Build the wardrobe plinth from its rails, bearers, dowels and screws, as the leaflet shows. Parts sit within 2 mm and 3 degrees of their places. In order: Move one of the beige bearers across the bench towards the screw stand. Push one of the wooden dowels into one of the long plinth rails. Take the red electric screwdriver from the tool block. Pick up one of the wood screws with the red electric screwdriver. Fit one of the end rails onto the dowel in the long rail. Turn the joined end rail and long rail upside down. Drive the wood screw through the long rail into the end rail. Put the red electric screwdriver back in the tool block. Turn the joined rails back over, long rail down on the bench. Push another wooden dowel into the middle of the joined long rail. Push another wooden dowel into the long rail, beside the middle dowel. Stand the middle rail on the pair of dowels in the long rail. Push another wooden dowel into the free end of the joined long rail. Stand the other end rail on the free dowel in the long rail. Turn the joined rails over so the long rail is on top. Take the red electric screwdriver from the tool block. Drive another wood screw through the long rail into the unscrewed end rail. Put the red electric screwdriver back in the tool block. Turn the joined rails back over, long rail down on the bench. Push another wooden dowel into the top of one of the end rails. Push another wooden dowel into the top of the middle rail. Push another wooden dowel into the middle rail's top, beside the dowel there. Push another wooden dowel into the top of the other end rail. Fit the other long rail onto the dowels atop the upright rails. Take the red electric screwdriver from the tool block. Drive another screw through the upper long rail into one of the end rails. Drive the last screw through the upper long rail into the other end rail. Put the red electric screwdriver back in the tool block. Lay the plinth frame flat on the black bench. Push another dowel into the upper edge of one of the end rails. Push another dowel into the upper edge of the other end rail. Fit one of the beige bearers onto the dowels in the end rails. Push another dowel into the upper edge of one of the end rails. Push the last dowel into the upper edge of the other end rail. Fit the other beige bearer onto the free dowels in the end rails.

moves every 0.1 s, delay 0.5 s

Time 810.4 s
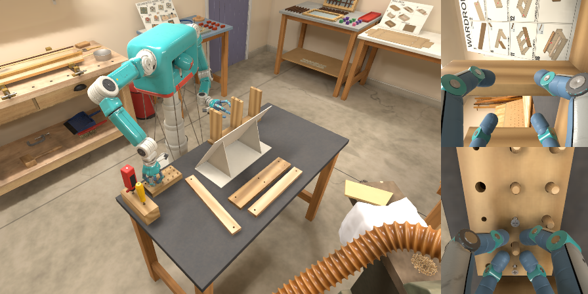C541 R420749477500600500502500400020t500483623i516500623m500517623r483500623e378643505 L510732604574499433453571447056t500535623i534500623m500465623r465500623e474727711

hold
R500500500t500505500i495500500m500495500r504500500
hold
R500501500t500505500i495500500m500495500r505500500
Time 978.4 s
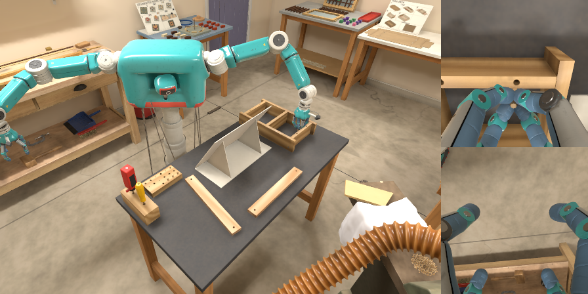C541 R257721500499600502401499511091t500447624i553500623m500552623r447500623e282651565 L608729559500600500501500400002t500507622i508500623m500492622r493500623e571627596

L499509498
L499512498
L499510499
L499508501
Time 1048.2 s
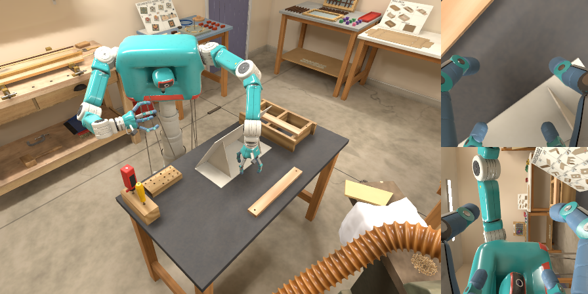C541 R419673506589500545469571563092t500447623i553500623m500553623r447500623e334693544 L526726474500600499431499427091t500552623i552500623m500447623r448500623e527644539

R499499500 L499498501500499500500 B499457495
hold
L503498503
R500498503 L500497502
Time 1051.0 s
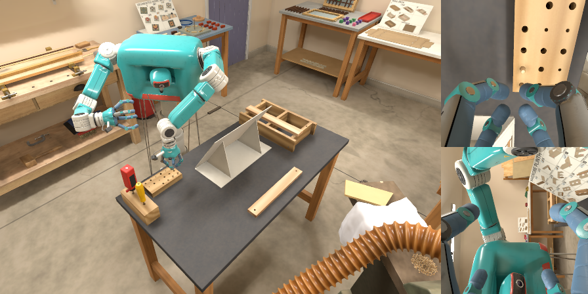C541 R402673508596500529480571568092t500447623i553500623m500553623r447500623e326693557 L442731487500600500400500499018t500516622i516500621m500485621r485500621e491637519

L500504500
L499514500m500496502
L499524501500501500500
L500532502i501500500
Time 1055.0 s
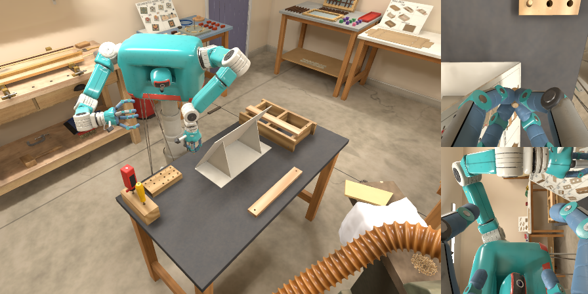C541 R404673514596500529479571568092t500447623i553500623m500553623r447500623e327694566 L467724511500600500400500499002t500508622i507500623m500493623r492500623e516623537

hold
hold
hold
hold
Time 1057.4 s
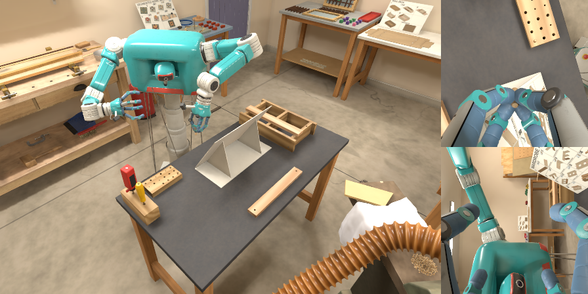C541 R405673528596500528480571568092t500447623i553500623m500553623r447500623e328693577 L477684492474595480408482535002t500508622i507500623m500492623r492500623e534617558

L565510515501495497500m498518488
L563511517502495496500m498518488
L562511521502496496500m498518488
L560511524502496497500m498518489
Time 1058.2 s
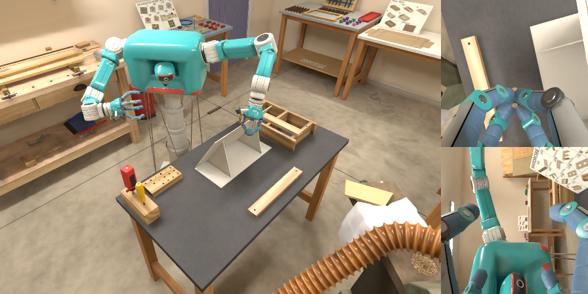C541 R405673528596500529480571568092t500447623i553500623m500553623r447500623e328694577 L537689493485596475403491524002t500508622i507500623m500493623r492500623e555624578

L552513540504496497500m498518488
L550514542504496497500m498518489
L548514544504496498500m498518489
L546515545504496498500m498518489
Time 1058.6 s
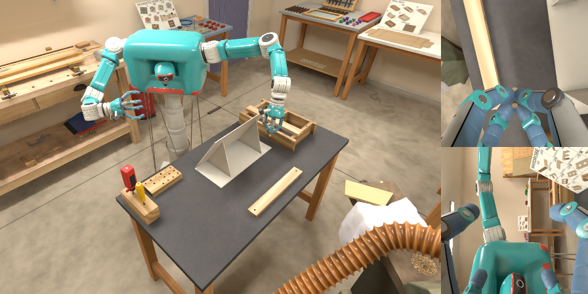C541 R405673528596500529480571568092t500447623i553500623m500553623r447500623e328694577 L563695505490597479402494518002t500508622i507500623m500493623r492500623e561627588

L543516548505496498500m498518488
L540517550505497499500m498518488
L536518552504497499500m498518488
L535519554504497499500m498518489
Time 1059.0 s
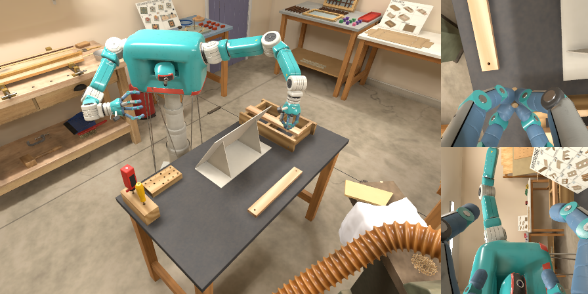C541 R405673528596500529480571568092t500447623i553500623m500553623r447500623e328694577 L585701523496599484401498512002t500508622i507500623m500493623r492500623e565628597

L533519554505497500500m498518489
L532520553505497500500m498518489
L529522548504497500500m498518488
L525524541503497499500m498518488
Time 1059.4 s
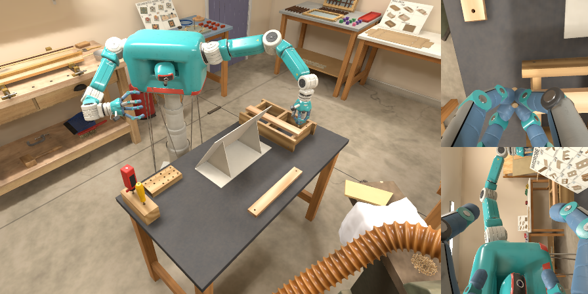C541 R405673528596500529480571568092t500447623i553500623m500553623r447500623e328694577 L604709544498600491400499506002t500508622i507500623m500493623r492500623e566629604

L516526527m498518488
L507526513m498518489
L502516504m498518489
L501505501m498518489
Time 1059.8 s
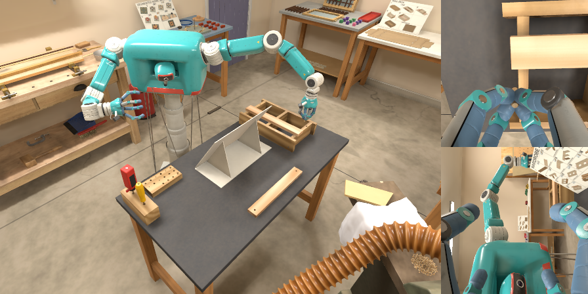C541 R405673528596500528480571568092t500447623i553500623m500553623r447500623e328694577 L619718567499600498400499501002t500508622i507500623m500492623r492500623e567631605

Lm498518488
Lm498518488
Lm498518488
Lt499489493m498518489
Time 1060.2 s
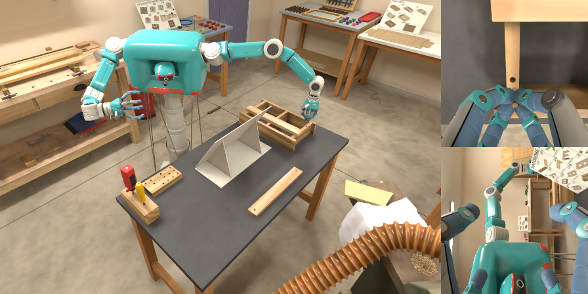C541 R405673528596500528480571568092t500447623i553500623m500553623r447500623e328694577 L625729577500600500400500499002t500508622i507500623m500493623r492500623e567638600

L499498500m498518489
L499498499500500501500m498518489
Lt499489493m498518488
Lt499489493m498518488
L500499501t499489493m498518488
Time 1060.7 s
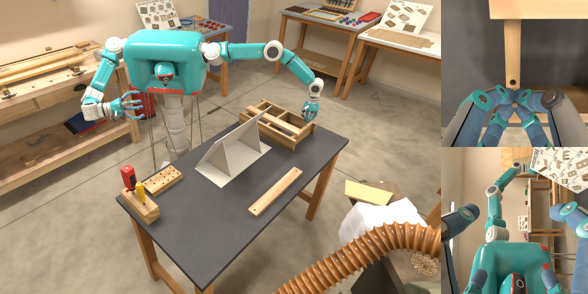C541 R405673528596500528480571568092t500447623i553500623m500553623r447500623e328694577 L625729577501600500400501499002t500508622i507500623m500493623r492500623e567638600

Lt499489493m498518489
L500502501m498518489
L501508500t499489493m498518489
L502511500t499489493m498518488
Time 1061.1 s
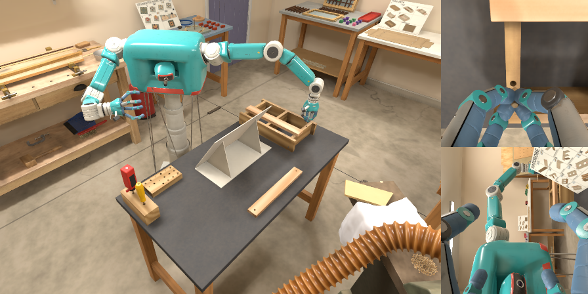C541 R405673528596500528480571568092t500447623i553500623m500553623r447500623e328694577 L625729577500600500400500499002t500508622i507500623m500493623r492500623e567639600

L501510500t499489493m498518488
L500508501t499489493m498518488
L500508501t499489493m498518489e501508501
L499507501m498518488
Lm498518488
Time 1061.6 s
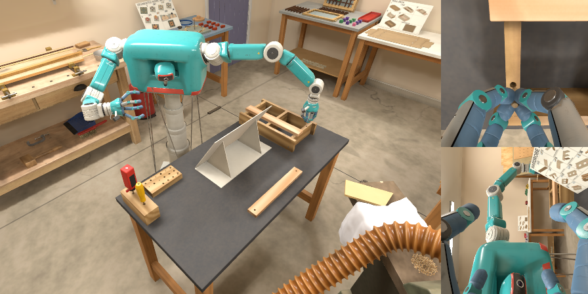C541 R405673528596500528480571568092t500447623i553500623m500553623r447500623e328694577 L625732577500600500400500499002t500508622i507500623m500493623r492500623e567642598

Lt499489494m498518489
Lm498518489
Lm498518489
L499502500t500494496i490500494m499510494r511500493
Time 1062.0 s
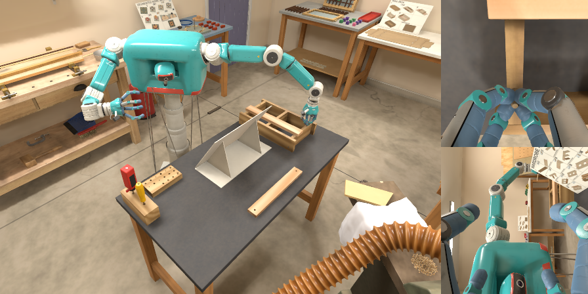C541 R405673528596500528480571568092t500447623i553500623m500553623r447500623e328693577 L626735577500600500400500499002t500508622i507500623m500493623r492500623e568644598

L499498501t500499500i499500500m500501500r501500500
L499493501t500501500i501500500m500499500r499500500
L499488501t500503500i502500500m500498500r498500500
L500485501i502500499m500499499r498500499
L500486501i503500500m500497500r497500500
L500491500i503500500r497500500
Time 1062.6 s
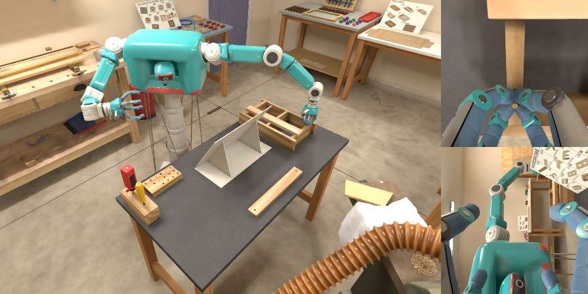C541 R405673528596500528480571568092t500447623i553500623m500553623r447500623e328693577 L626735577500600500400500499003t500509622i508500623m500492623r491500623e568644598

L500495500t500501501i503500500m500497500
Lt500502501i502500500
hold
hold
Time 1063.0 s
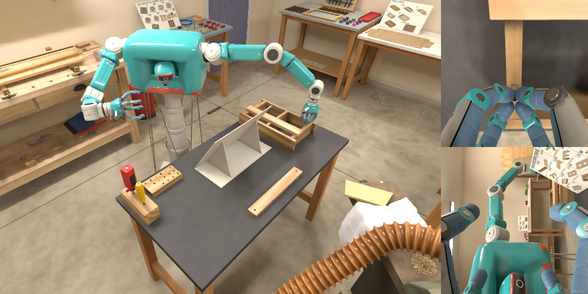C541 R405673528596500529480571568092t500447623i553500623m500553623r447500623e328693577 L625731577500600500400500499007t500511622i510500623m500490623r490500623e568641600

hold
hold
L500500501
hold
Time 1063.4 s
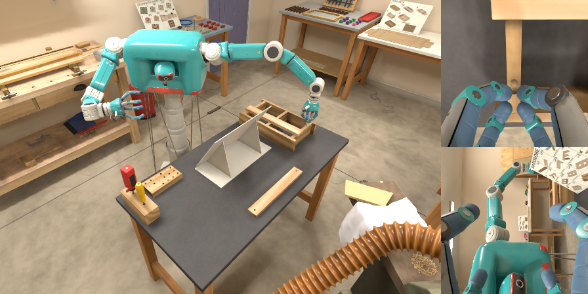C541 R405673528596500529480571568092t500447623i553500623m500553623r447500623e328693577 L625729577500600500400500499013t500513623i513500623m500487623r487500623e568639600

hold
hold
L501499501t500495500i496500500m500504500r504500500
L501500501
L501501501t500495500i496500500m500505500r504500500
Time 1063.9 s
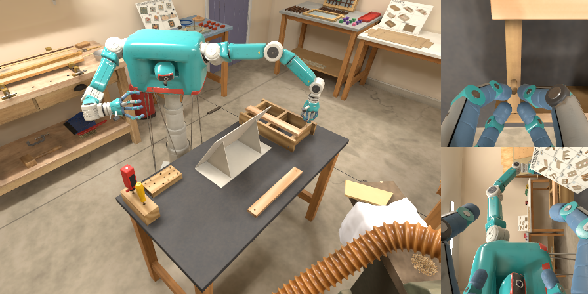C541 R405673528596500528480571568092t500447623i553500623m500553623r447500623e328693577 L625729577500600500400500499013t500514623i513500623m500487623r487500623e568639600

Lt500495500i495500500m500505500r505500500
L501500500t500495500i495500500m500505500r505500500
L501500500t500495500i495500500m500505500r505500500
L501501501t500498499i496500499m500503499r504500499
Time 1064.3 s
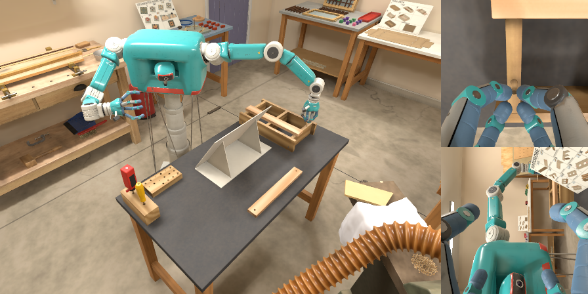C541 R405673528596500528480571568092t500447623i553500623m500553623r447500623e328693577 L626729577500600500400500499008t500510623i511500623m500489623r489500623e568640600

L501501501t500494497i492500496m500508496r508500496
L500504501t500493497i491500496m500508496r509500496
L500508501i492500496m500508496
L500510500t500494497r508500496
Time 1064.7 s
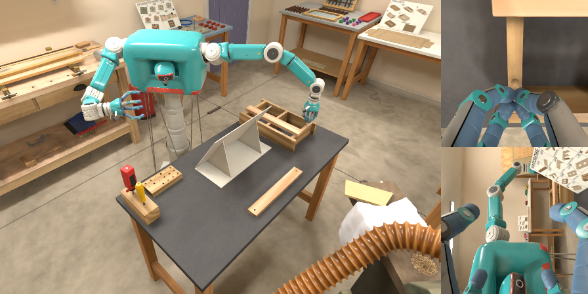C541 R405673528596500528480571568092t500447623i553500623m500553623r447500623e328693577 L626730577500600500400500499001t500507624i508500624m500492624r492500624e568641600

L500514500t500482488i475500482m500525482r526500482
L501517500t500471475i461500462m500538462r539500461
L501518500t500467469i458500451m500542451r542500450
L501520500t500469472i459500455m500540455r541500454
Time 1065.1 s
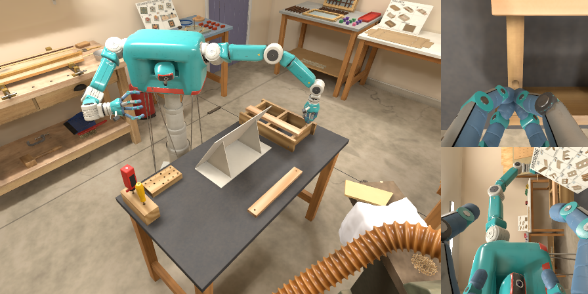C541 R405673528596500529480571568092t500447623i553500623m500553623r447500623e328693577 L626731577500600500400500499000t500506624i508500624m500493624r492500625e568642599

L502521500i459500454m500540454r541500453
L502520500t500469471i459500452m500540453r541500452
Lt500469470i459500451m500541451r542500450
hold
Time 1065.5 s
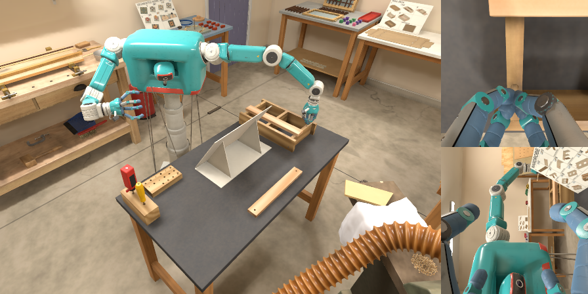C541 R404673528596499528480571568092t500447623i553500623m500553623r447500623e328693577 L626733577500600499400500499000t500504622i506500623m500495623r494500624e568644598

Li458500451
hold
L502519500
L502521500
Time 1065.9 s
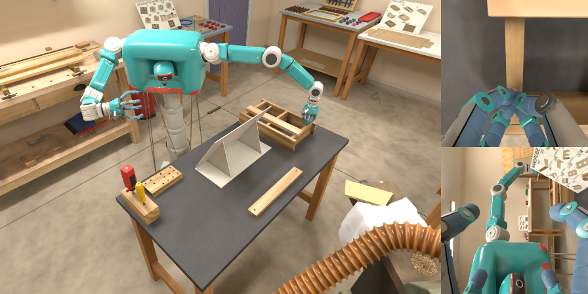C541 R404673528596499528480571568092t500447623i553500623m500553623r447500623e328693577 L626734577500600499400500499000t500503622i506500623m500495623r494500623e568646598

L502522500
L502522500
L502522500
hold
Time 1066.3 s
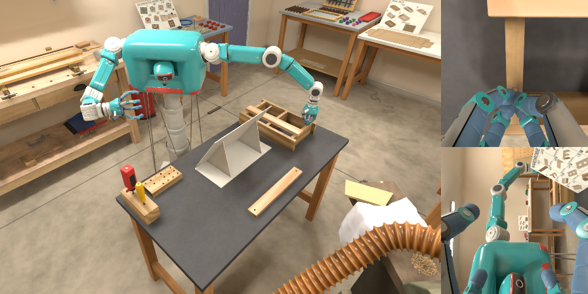C541 R404673528596499529480571568092t500447623i553500623m500553623r447500623e328693577 L626735577500600499400500499000t500503622i506500623m500496623r494500623e568646598

hold
L501512500t500472475i461500457m500538457r539500456
L501502500t500486488i476500479m500523479r524500478
L500491500t500506499i500500496m500498497r500500496
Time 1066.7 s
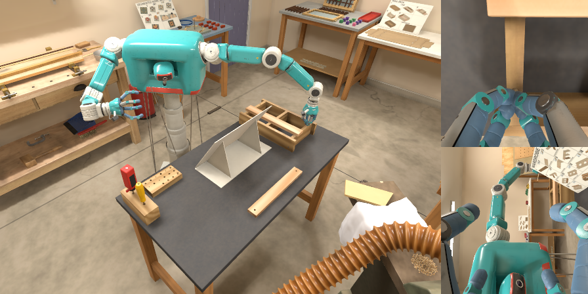C541 R403673528596499529480571568092t500447623i553500623m500553623r447500623e328693577 L626735577500600499400500499000t500503622i506500623m500496623r494500623e568647598

L497481498t500513501i511500500m500488501r489500500
L488479490t500511502
L479486481
L474494475
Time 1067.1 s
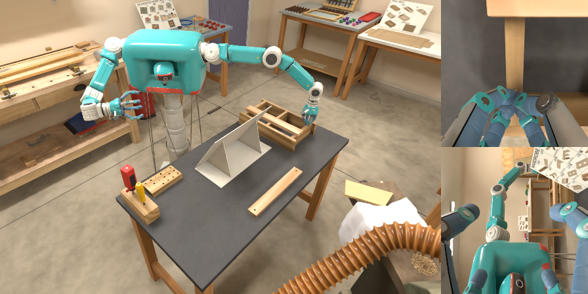C541 R405673528596500528480571568092t500447623i553500623m500553623r447500623e328693577 L626735577499600500400499499000t500504622i506500623m500495622r494500623e568645598

L472497473
L473498474
L476500477500500499500
L484507485
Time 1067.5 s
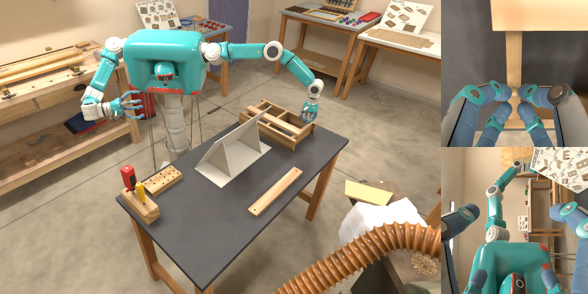C541 R405673528596500529480571568092t500447623i553500623m500553623r447500623e328693577 L621729572500600500400500500017t500516623i515500623m500485623r485500623e568637601

L492512493
L497513499
L500511500
L500510501
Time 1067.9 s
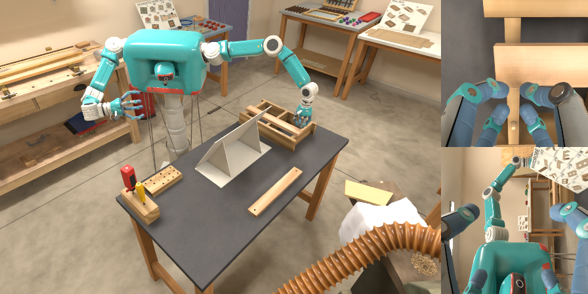C541 R405673528596500529480571568092t500447623i553500623m500553623r447500623e328693577 L609729561500600500400500500020t500517623i517500623m500483623r483500623e567633602

L500513501
L500514501501500501500
hold
Li500500501m500499501
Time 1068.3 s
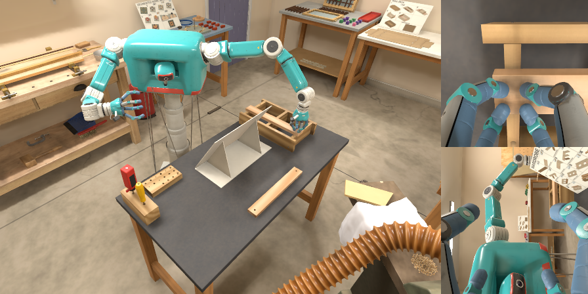C541 R405673528596500528480571568092t500447623i553500623m500553623r447500623e328693577 L607733559501600499400501499019t500517623i517500623m500484623r483500623e567635599

Lm500498501r500500501
hold
L499516501
L499518501t500501501
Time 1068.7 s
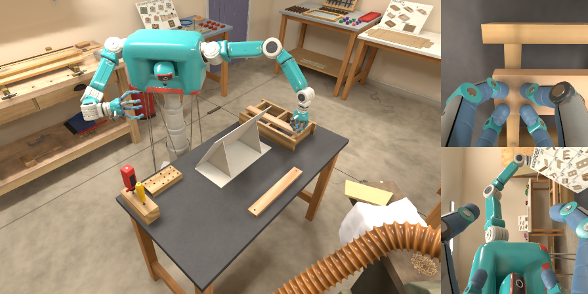C541 R404673528596500528480571568092t500447623i553500623m500553623r447500623e328693577 L607733559500600499400500499019t500517623i517500623m500484623r483500623e567636599

L499519500
hold
Lt500499500i497500499m500503499r503500499
Lt500495498i491500497m500508497r508500497
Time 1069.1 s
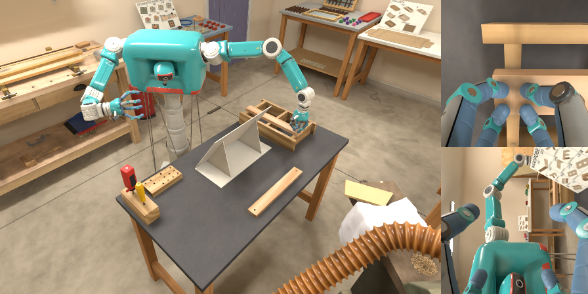C541 R404673528596500528480571568092t500447623i553500623m500553623r447500623e328693577 L607733559501600499400501499019t500517623i517500623m500484623r483500623e567636599

Lt500491496i486500494m500514494r513500494
Lt500489495i484500492m500516492r516500492
L502513501
L501501502t500498500i494500497m500507497r506500497
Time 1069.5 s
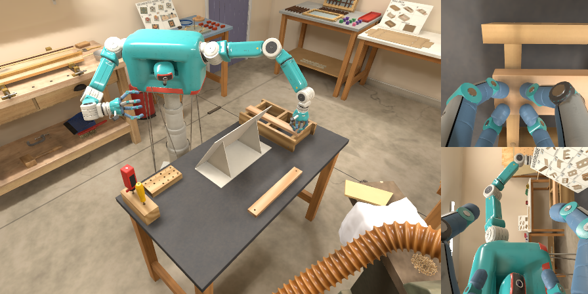C541 R404673528596499529480571567092t500447623i553500623m500553623r447500623e328693577 L607733559500600499400500499019t500516622i517500622m500484622r484500622e567636598

L499487501t500500501i496500498m500504498r504500498
L493470498t500501502i498500500m500501500r502500500
L485457495t500508505i510500505m500490505r490500505
L473454490t500508504
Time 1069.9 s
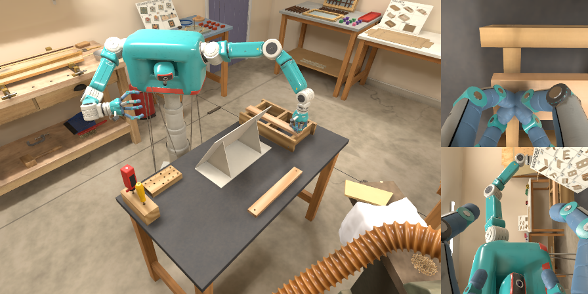C541 R404673528596500529480571568092t500447623i553500623m500553623r447500623e328693577 L607734559500600499400500499001t500508617i507500618m500494618r493500618e567637598

L472463489
L484481494
hold
L500500500
